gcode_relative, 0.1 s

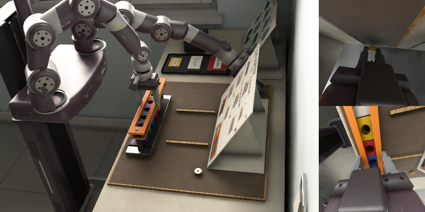R 344 7 131, 0 -1 -100, 100 0 0, 57. L 750 259 44, 73 -30 -62, 38 93 0, 24. Base. Camera 804 -1191 1071, -26 75 -60, 96 24 -12

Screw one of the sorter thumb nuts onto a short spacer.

T1 G91 G1 X-0.4 Y-0.3 Z0.1 A0.3 B-0.2 C0.0 S49.2
T2 G91 G1 X-22.4 Y5.4 Z0.8 A0.0 B0.0 C-0.7 S14.1
